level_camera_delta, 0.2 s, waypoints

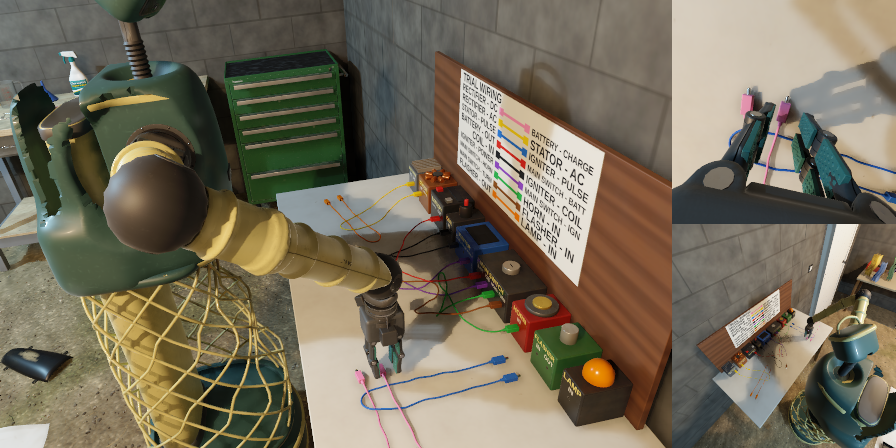R 34 807 765, 0 100 1, 97 -1 24, 34. Base. Camera 850, -4 51 86, 100 9 0

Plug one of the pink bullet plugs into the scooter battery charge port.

R500504499499499500500 B500500500
